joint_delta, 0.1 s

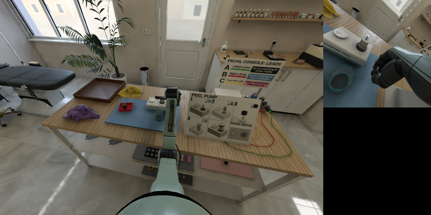R joints 3 39 90 -8 -93 9, 778 -47 88, 1 -1 -100, 96 -27 1, 20, tips 20 38 148, 31 78 149, 8 76 149, -14 52 68. Torso joints 553. Camera 114 4 691, 75 3 -66, 4 -100 0

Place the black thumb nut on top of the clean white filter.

R520526502569475418484t502511497i498494499m500495499r500500500
